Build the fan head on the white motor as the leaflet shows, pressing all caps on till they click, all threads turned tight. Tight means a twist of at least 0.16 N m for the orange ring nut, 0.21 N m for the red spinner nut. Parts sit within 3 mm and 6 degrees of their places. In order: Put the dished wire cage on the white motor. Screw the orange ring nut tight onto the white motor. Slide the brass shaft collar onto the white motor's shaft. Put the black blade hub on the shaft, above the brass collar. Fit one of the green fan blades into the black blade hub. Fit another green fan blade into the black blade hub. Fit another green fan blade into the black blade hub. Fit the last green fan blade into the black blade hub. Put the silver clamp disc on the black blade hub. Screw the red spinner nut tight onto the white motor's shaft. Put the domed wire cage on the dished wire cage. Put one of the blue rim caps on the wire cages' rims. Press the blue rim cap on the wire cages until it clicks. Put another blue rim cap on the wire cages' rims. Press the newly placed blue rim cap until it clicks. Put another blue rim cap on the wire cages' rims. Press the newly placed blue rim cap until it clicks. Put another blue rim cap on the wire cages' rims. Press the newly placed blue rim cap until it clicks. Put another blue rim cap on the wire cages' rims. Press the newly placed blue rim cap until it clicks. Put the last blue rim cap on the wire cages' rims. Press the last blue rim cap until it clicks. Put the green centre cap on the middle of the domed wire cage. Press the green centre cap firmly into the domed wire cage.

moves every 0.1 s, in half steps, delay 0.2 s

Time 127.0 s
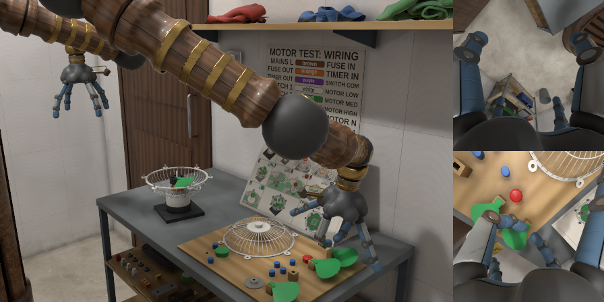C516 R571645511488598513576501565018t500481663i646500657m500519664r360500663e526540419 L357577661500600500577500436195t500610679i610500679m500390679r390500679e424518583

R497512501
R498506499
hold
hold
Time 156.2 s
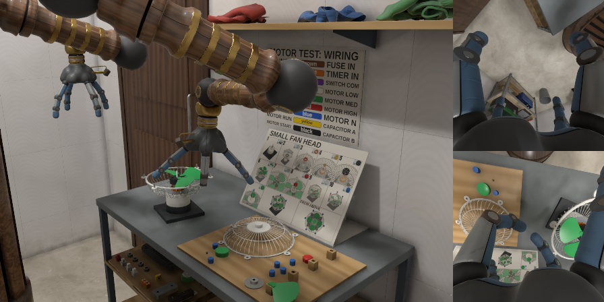C516 R482617553491600498498502600019t500481663i646500658m500519663r355500658e532530461 L357577661500600500577500436195t500610679i610500679m500390679r390500679e424518583

R554532394502532501500e489510372
R553532396502532501500e481508374
R551532395502532501500e474506377
R551532395501532503500e468502382
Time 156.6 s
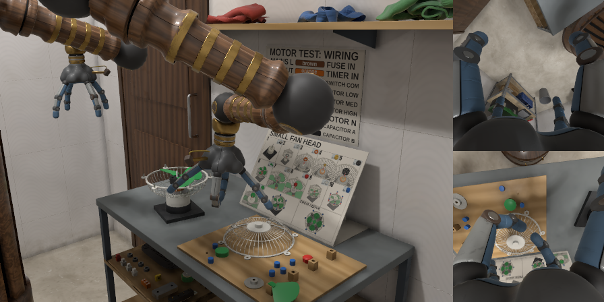C516 R495624530490599502523500597019t500481663i646500657m500519663r355500658e532534431 L357577661500600500577500436195t500610679i610500679m500390679r390500679e424518583

R551532395501532503500e461498385
R551532395502534501500e455496391
R551532395503534502500
R550532396502532504500
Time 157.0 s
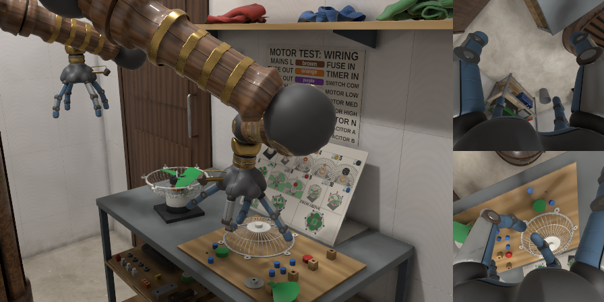C516 R507631508489599507546499589019t500481663i646500657m500519663r355500658e525534403 L357577661500600500577500436195t500610679i610500679m500390679r390500679e424518583

R548530400502530504500
R544528409501528503500
R535522425501522503500
R527516446501516503500
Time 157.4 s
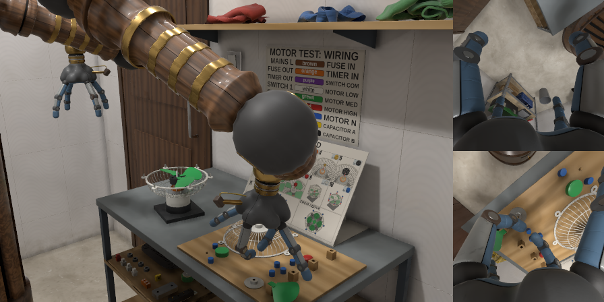C516 R519639485489599512567499575019t500481663i646500657m500519663r355500658e513533380 L357577661500600500577500436195t500610679i610500679m500390679r390500679e424518583

R515508467500510500500
R507504483498506499500
hold
R498498499500500500500
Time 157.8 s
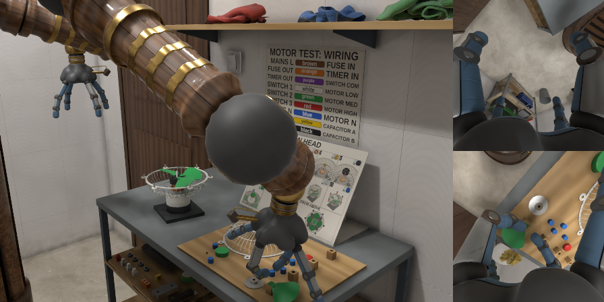C516 R525643473488598514576500565019t500481663i646500657m500519663r355500658e505532371 L357577661500600500577500436195t500610679i610500679m500390679r390500679e424518583

hold
hold
hold
hold
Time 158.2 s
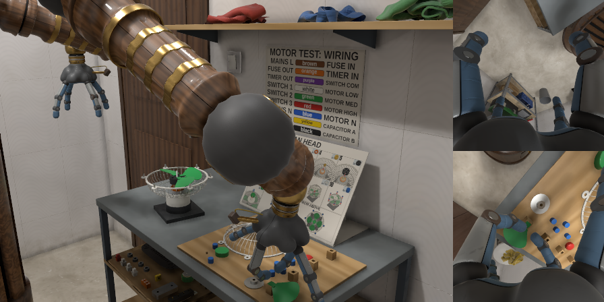C516 R526643472488598514577500564019t500481663i646500657m500519663r355500658e505532371 L357577661500600500577500436195t500610679i610500679m500390679r390500679e424518583

R496498502
R495498504
hold
hold
hold
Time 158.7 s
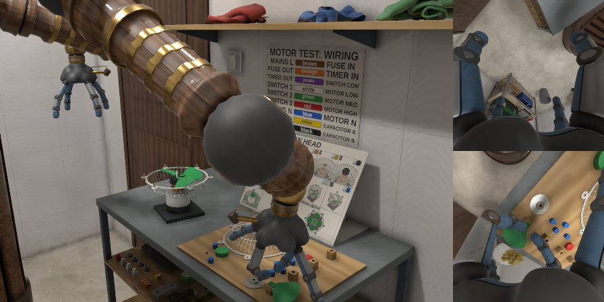C516 R525643473488598514577500564019t500481663i646500657m500519663r355500658e505532371 L357577661500600500577500436195t500610679i610500679m500390679r390500679e424518583

R498502499
R498506499
R497512501
R497518501
R497520501e507506512
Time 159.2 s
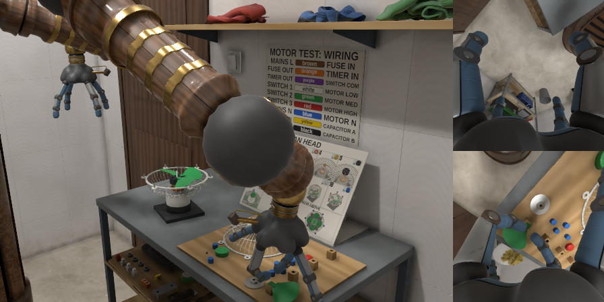C516 R525644472488598514577500564019t500481663i646500657m500519663r355500658e505533371 L357577661500600500577500436195t500610679i610500679m500390679r390500679e424518583

R496518499e507506512
R496512499e503506509
R497508501e500508507
hold
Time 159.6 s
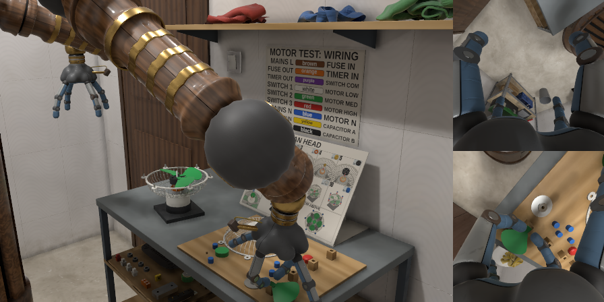C516 R525649473488598514576500564019t500481663i646500657m500519663r355500658e505534373 L357577661500600500577500436195t500610679i610500679m500390679r390500679e424518583

hold
hold
Rt500506500m500495500
R498498499500498500500
Rm500495500
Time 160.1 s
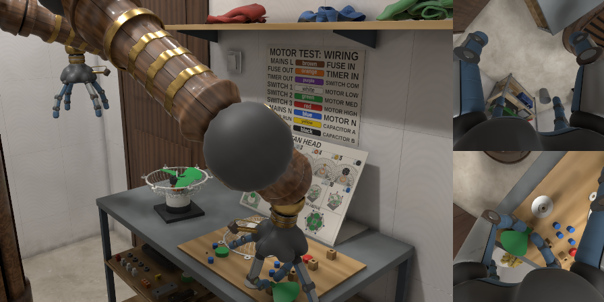C516 R525650473488598514577500564019t500481663i646500657m500519663r355500658e505535373 L357577661500600500577500436195t500610679i610500679m500390679r390500679e424518583

Rt500506499m500494499
Rt500505500m500494500
Rt500500499m500498500
Rt500502497i498500502m500496496r502500502
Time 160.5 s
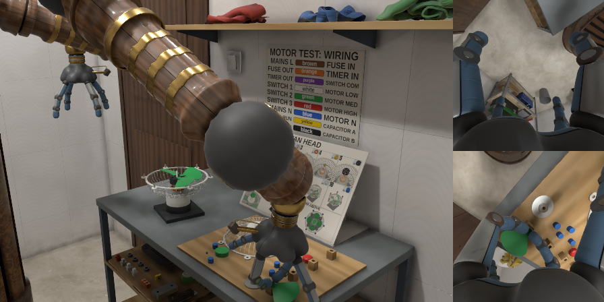C516 R525650473488598514576500565007t500487663i646500657m500514663r355500658e505535373 L357577661500600500577500436195t500610679i610500679m500390679r390500679e424518583

Rt500503496i493500506m500495495r506500505
R497498501t500505498m500495496r508500506
Ri492500506r508500506
Rt500504498i492500506r507500505
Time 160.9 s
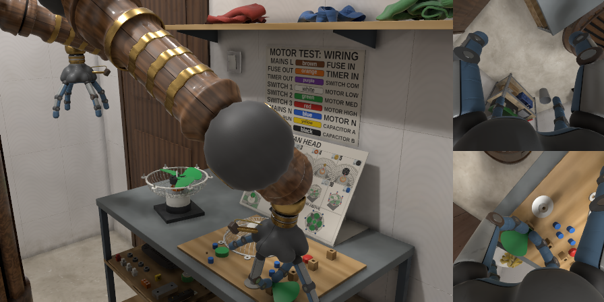C516 R525650473488598514576500565007t500487663i644500659m500514664r356500659e505535373 L357577661500600500577500436195t500610679i610500679m500390679r390500679e424518583

Rt500504497i492500506r505500504
Ri493500505r505500504
R497496501i495500503r505500504
R497492501
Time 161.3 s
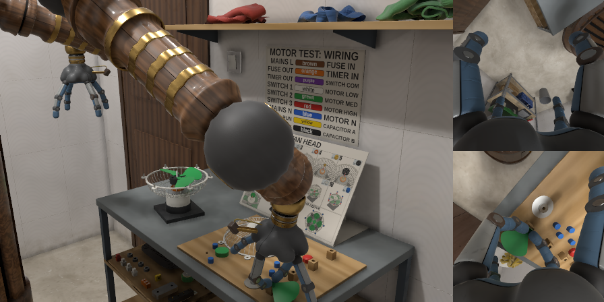C516 R525649473488598514576500565007t500488664i634500667m500514664r365500666e505535373 L357577661500600500577500436195t500610679i610500679m500390679r390500679e424518583

R497480501
R497462501
R494442506501494498500
R487422516502484497500
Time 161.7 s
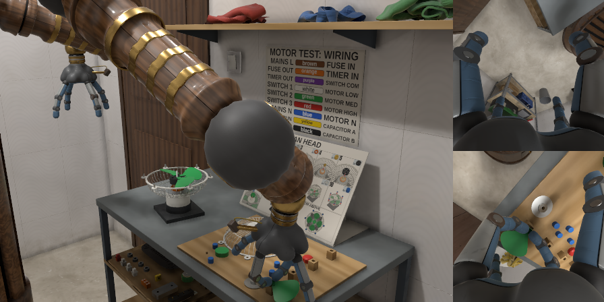C516 R525648473488598514576500565007t500488664i629500670m500514664r370500670e505534373 L357577661500600500577500436195t500610679i610500679m500390679r390500679e424518583

R479410532502468494500
R468406551504446491500
R455410571505426489500
R447416587506410487500e589436579
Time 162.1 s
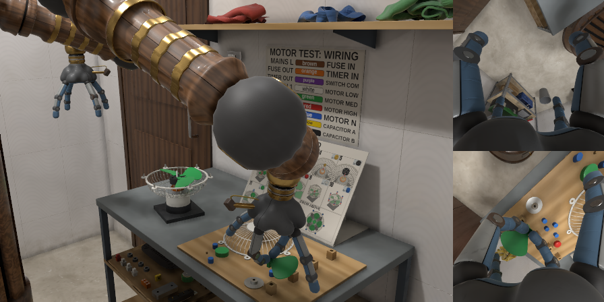C516 R523632476489598514567497574007t500488664i629500670m500514664r370500670e510526371 L357577661500600500577500436195t500610679i610500679m500390679r390500679e424518583

R442434594507402486500e593440603
R440454597506400484500
R440472597504400486500
R440486597504398486500
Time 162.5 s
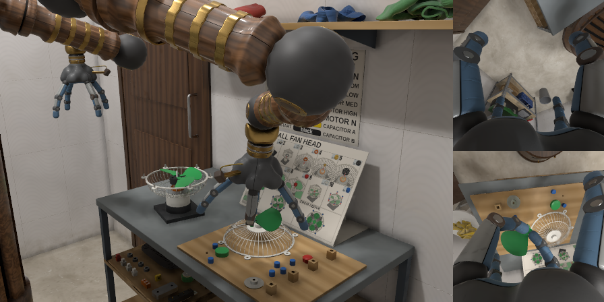C516 R513615494492599512508489599007t500488664i629500670m500514664r370500670e527512386 L357577661500600500577500436195t500610679i610500679m500390679r390500679e424518583

R440496594506398487500
R440498594505398489500
R441498595503400488500e528468663
R440496597503400488500e516462667
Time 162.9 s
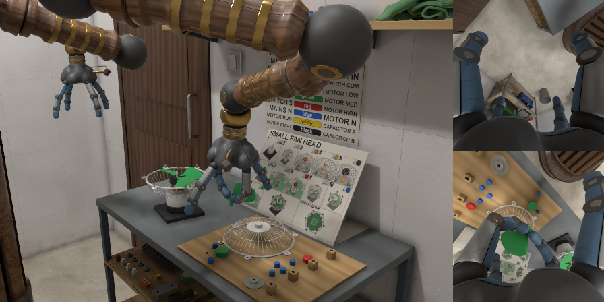C516 R500611515494599510435489575007t500488664i629500670m500514664r370500670e540506417 L357577661500600500577500436195t500610679i610500679m500390679r390500679e424518583

R438496596503398488500e502464663
R441498595503398488500e488466658
R441498595502398489500
R441496595499398490500
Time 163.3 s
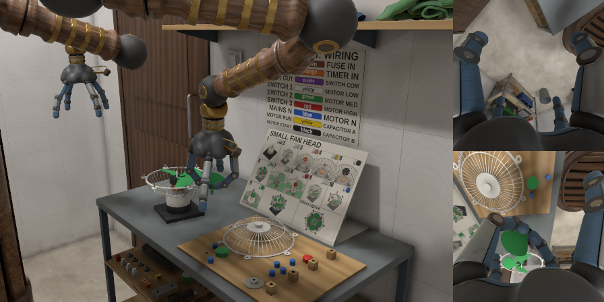C516 R487611536496600507400496507007t500488664i629500670m500514664r370500670e544498453 L357578661500600500577500436195t500610679i610500679m500390679r390500679e424518582

R442496594499400490500
R443498592501402491500e447478626
R446498589500404493500e441480617
R448500585498406492500e439486606
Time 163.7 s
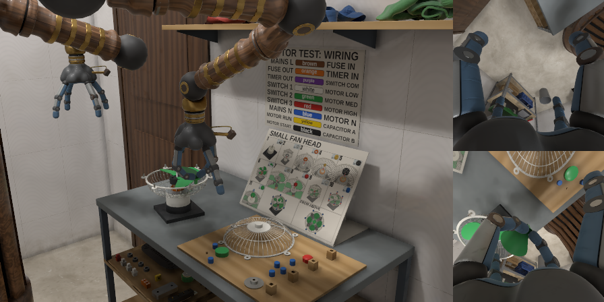C516 R474611557499600505425503434007t500488664i629500670m500514664r370500670e536491485 L357578661500600500577500436195t500610679i610500679m500390679r390500679e424518582

R448502585498408492500e435496598
R449506584497410493500e436502585
R453512577498414496500e435510577
R461518563498428496500
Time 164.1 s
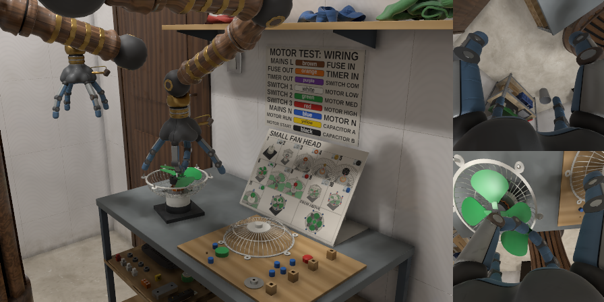C516 R462612576502600503488504401007t500488664i629500670m500514664r370500670e522487509 L357578661500600500577500436195t500610679i610500679m500390679r390500679e424518582

R471520548499446497500
R482516527501468498500
R492508509501486498500
R500502500503496499500m500494495r501500500
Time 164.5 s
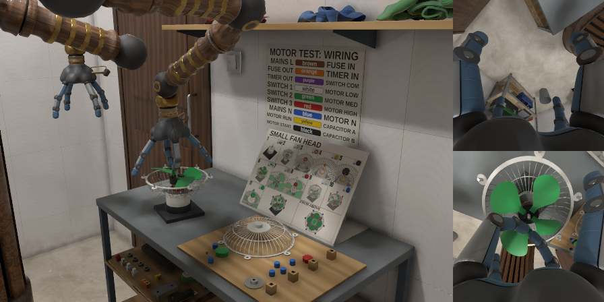C516 R453616591504600502542500409007t500488664i629500670m500514664r370500670e509490523 L357578661500600500577500436195t500610679i610500679m500390679r390500679e424518582

hold
hold
R499498497
hold
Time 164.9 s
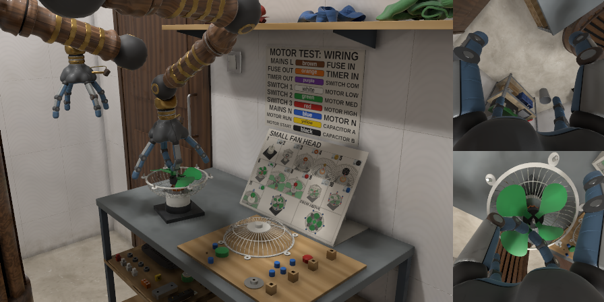C516 R452617593504600503547500412007t500488664i629500670m500514664r371500670e507491524 L357578661500600500577500436195t500610679i610500679m500390679r390500679e424518582

hold
R502498494
hold
hold
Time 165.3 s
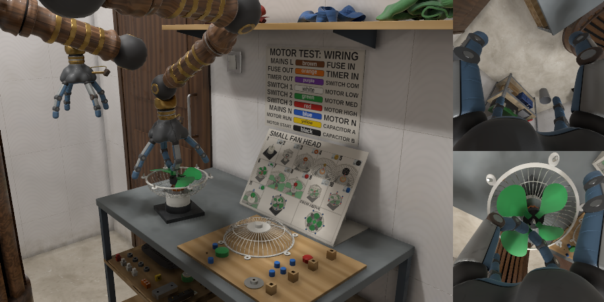C516 R452617593504600503547501412007t500488664i629500670m500514664r371500670e507491524 L357578661500600500577500436195t500610679i610500679m500390679r390500679e424518583

hold
hold
R501500496501498498500
R501502496504498493500
R499502494509498489500
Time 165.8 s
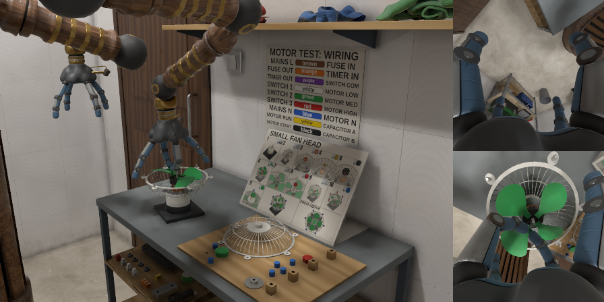C516 R452617593504600503547501412007t500488664i629500670m500514664r371500670e508491524 L357578661500600500577500436195t500610679i610500679m500390679r390500679e424518583

R497502493512496489500
R497502493509496489500
R497502493507498493500e488498511
hold
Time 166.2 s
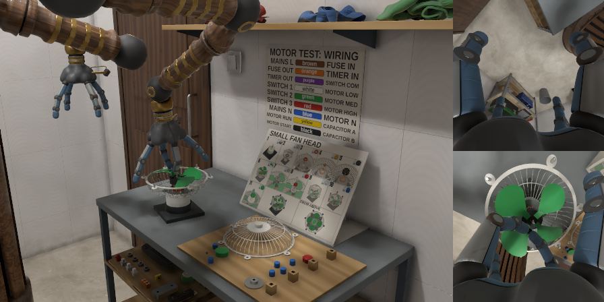C516 R452618592510599509549503413007t500488664i629500670m500514664r371500670e507489525 L357578661500600500577500436195t500610679i610500679m500390679r390500679e424518583

hold
hold
hold
hold
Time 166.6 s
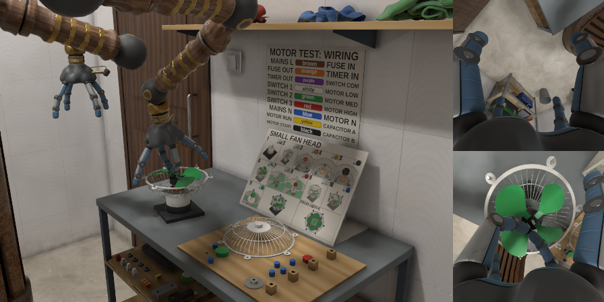C516 R452618592513598512550504414007t500488664i629500670m500514664r371500670e505488526 L357578661500600500577500436195t500610679i610500679m500390679r390500679e424518582

R499500497
R501502498
R501502498
R499504497
R499506497
R499506497
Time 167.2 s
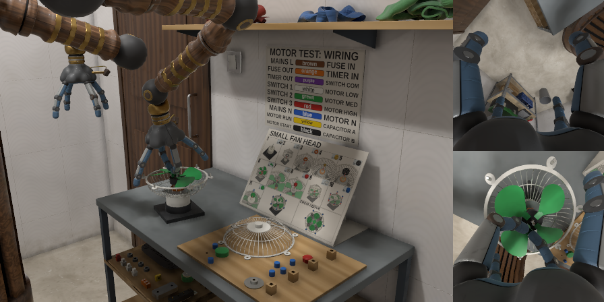C516 R452619592513598512550504414007t500488664i629500670m500514664r371500670e505489526 L357578661500600500577500436195t500610679i610500679m500390679r390500679e424518582

R499508497
R499508497
R499508497500502500500
R499508497
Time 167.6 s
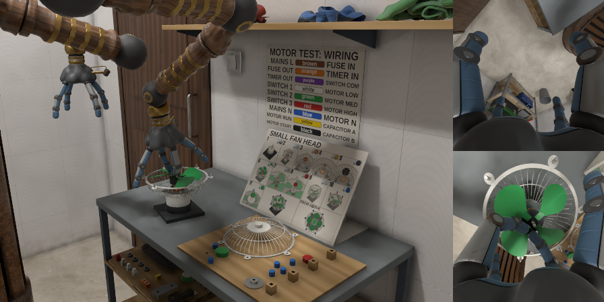C516 R452621592513598512550504414007t500488664i629500670m500514664r371500670e505490526 L357578661500600500577500436195t500610679i610500679m500390679r390500679e424518582

R499508497500504500500
R501506498
R501506498
R499504497
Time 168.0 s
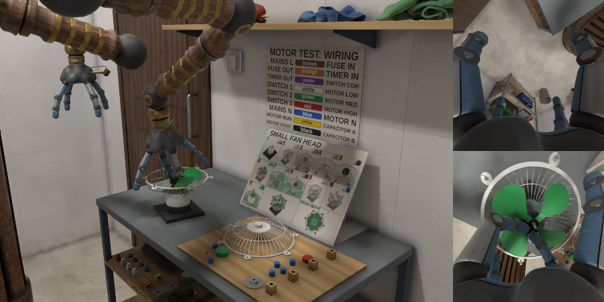C516 R452623592513598511549504413007t500488664i629500670m500514664r371500670e504492526 L357578661500600500577500436195t500610679i610500679m500390679r390500679e424518582

R499502497
R499502497
Rm499494497
hold
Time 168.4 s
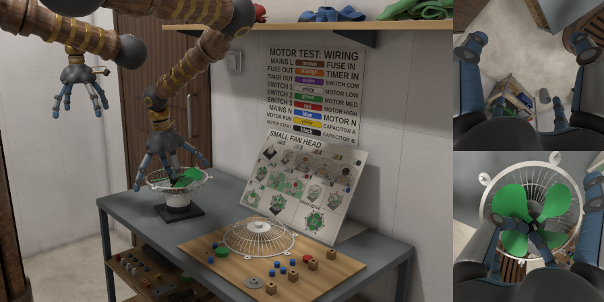C516 R452624593513598511548504412007t500488664i629500670m500514664r371500670e504493526 L357578661500600500577500436195t500610679i610500679m500390679r390500679e424518582

hold
R499498497500502500500t500502498m500497498
R499496497t500501500m500500499
R499492497t500499500m500501500
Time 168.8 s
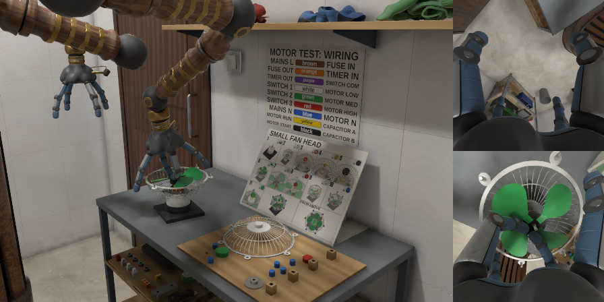C516 R452624593513598511548504412007t500488664i629500670m500514664r371500670e504493526 L357578661500600500577500436195t500610679i610500679m500390679r390500679e424518582

R501486496t500498500m500502500
R503474492t500497500m500503500
R507466486500502500500t500493499i506500496m500506499r494500496e512476493
R516464472502508501500t500490499i511500492m500509499r489500492e524472482
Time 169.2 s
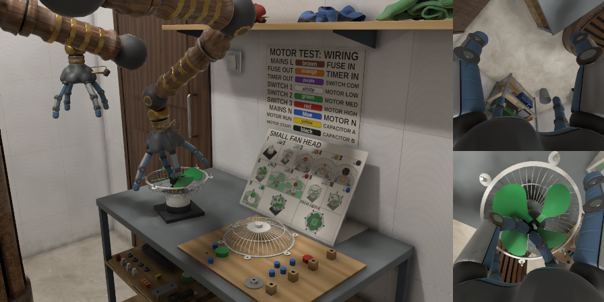C516 R452623592513598511547504412008t500487664i629500670m500515664r371500670e504492526 L357578661500600500577500436195t500610679i610500679m500390679r390500679e424518582

R526470455501512503500i512500491r488500491e539474466
R538480432499516504500i510500493r490500493e552482451
R548492414498522506500i507500495m500502500r494500495e557492440
R553498403498526506500i504500497r495500496e564496425
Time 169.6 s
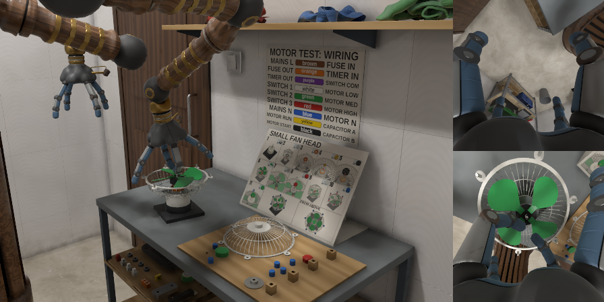C516 R455616587513598511543505410026t500477663i638500664m500522663r362500664e510486522 L357578661500600500577500436195t500610679i610500679m500390679r390500679e424518582

R554502397500528507500e562500418
R557512393498528506500e558502416
R557518396499526504500i501500499
R555530395498526506500
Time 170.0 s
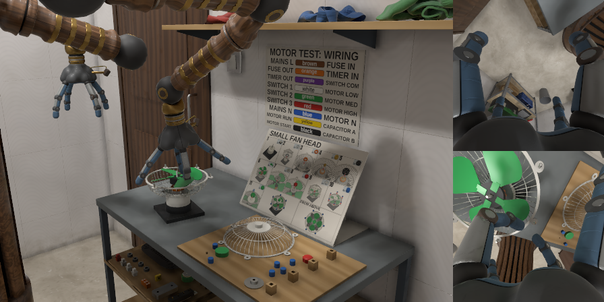C516 R467615567510599509525506403029t500476663i645500659m500524663r355500658e524484506 L357578661500600500577500436195t500610679i610500679m500390679r390500679e424518582

R557532396498528506500
R557540393497528505500i502500498
R555542395497528505500
R554542397499528504500
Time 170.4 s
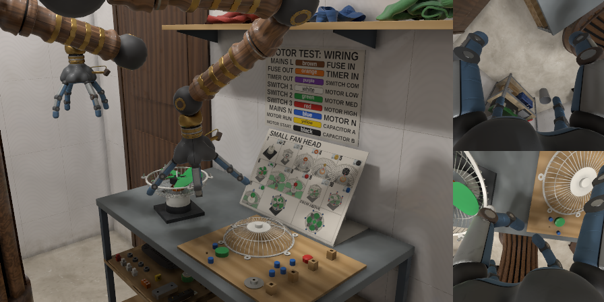C516 R480621545508599507504507400029t500476663i644500659m500524663r354500658e536487485 L357578661500600500577500436195t500610679i610500679m500390679r390500679e424518583

R557542396499528504500i503500497
R555542395497526505500
R554542397498526503500
R554540397498528503500
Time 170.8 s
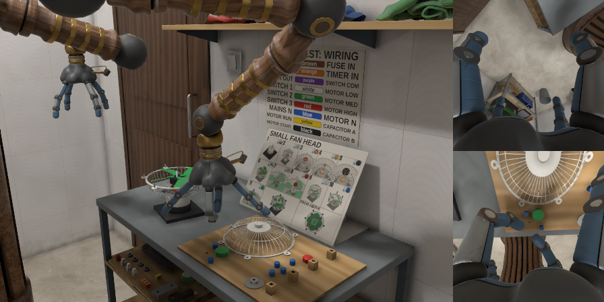C516 R493630522505600505483505402029t500476663i644500660m500524663r354500658e543492461 L357577661500600500577500436195t500610679i610500679m500390679r390500679e424518583

R553540398498528503500
R553538403498526503500
R548536410496524502500e493510421
R539528427496518502500e486524416
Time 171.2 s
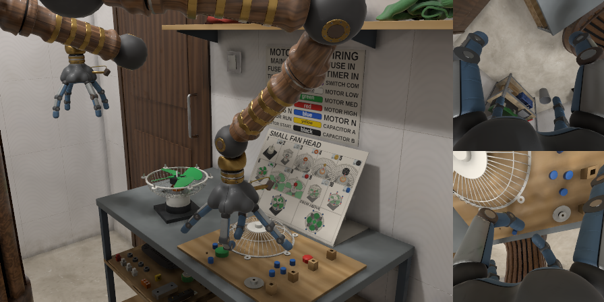C516 R505640500502600502463503407029t500476663i644500660m500524663r354500658e545495438 L357577661500600500577500436195t500610679i610500679m500390679r390500679e424518583

R527522446499514502500e479538416
R515512467500510500500e481534439
R507504486e486526467
R502500494e494514491
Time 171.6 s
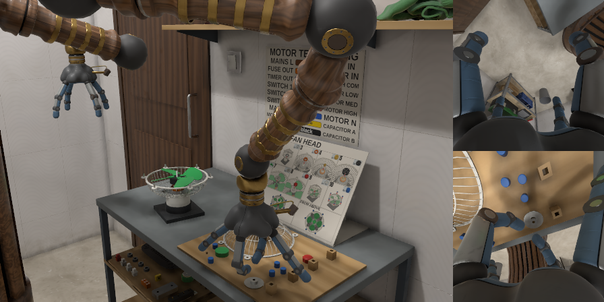C516 R515647484500600500449500414029t500476663i644500660m500524663r354500658e542500418 L357577661500600500577500436195t500610679i610500679m500390679r390500679e424518583

R498500499498500499500e500504500
R497498501
hold
hold
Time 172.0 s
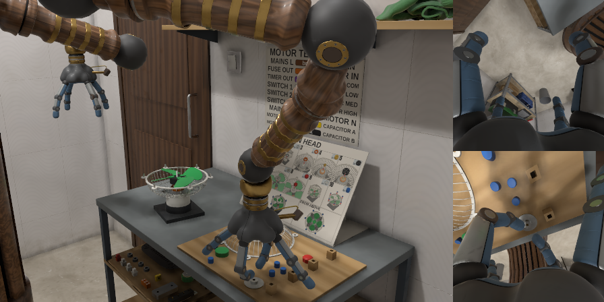C516 R516648482500600500448500415029t500476663i644500660m500524663r354500658e540503413 L357577661500600500577500436195t500610679i610500679m500390679r390500679e424518583

hold
R496498499
R494498501
hold
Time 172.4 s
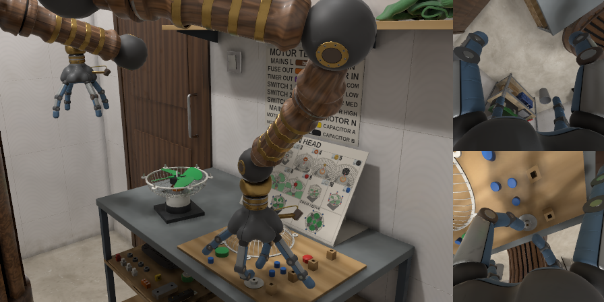C516 R516648482500600500448500415029t500476663i644500660m500524663r354500658e540503413 L357577661500600500577500436195t500610679i610500679m500390679r390500679e424518583

hold
R497498501
hold
R497500501
R497504501e494516494
R497510501e490528486
